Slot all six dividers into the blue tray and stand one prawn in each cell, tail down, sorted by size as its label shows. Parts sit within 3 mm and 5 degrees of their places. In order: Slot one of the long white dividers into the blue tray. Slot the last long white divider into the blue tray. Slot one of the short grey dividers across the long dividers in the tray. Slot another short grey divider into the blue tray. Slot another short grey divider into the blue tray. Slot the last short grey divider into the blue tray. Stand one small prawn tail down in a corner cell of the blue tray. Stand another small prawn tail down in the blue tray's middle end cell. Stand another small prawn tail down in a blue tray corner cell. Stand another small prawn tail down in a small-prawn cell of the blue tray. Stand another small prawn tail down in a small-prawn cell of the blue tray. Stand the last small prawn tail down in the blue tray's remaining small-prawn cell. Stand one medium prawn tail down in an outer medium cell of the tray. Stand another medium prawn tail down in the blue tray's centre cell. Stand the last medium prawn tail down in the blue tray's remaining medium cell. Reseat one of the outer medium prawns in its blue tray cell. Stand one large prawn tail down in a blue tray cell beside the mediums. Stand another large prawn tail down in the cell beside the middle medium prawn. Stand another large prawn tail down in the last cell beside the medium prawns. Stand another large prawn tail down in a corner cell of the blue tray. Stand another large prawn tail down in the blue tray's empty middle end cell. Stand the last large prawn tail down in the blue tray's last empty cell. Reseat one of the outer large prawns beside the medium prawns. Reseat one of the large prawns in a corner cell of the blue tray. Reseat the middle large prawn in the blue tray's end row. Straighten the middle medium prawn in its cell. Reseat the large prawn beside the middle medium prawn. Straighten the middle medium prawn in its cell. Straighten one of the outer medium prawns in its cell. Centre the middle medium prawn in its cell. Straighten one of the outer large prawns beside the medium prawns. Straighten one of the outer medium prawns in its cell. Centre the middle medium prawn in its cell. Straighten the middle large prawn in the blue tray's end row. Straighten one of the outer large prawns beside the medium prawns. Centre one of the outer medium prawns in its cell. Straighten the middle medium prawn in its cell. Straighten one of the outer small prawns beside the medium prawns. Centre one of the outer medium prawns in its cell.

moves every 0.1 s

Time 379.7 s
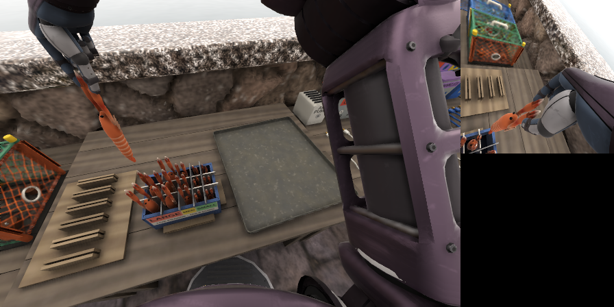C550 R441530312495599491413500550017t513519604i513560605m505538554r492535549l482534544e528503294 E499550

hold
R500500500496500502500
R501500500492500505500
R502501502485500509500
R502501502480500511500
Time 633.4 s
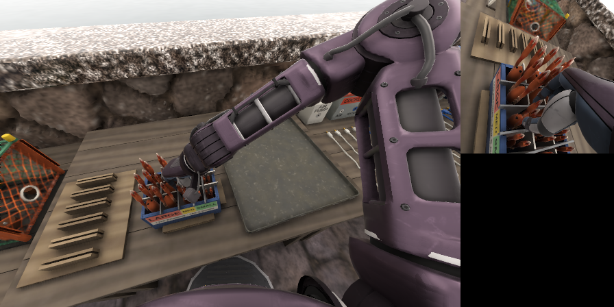C550 R469592296497600493406500534013t513521604i512557605m506536558r491534551l482534546e550516304 E499550

R499502499
R499503499
R499504499
hold
hold
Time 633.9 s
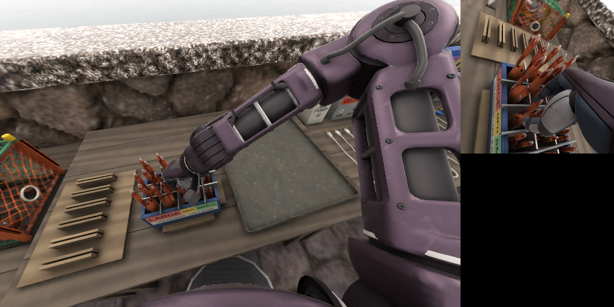C550 R468593296497600493406500534013t513521604i512557605m506536558r491534551l482534546e550518305 E499550

Rt499505499i501495499m500501499r500501499
hold
hold
R499499500
R499497500
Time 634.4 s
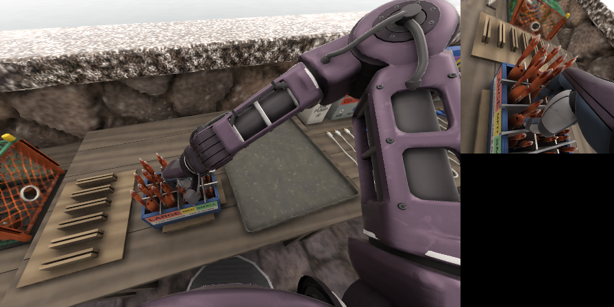C550 R468593296497600493406500534013t511521604i513557605m506537557r492535550l482534546e550517305 E499550

R499497499
R499497499
R499498498
hold
R499500498
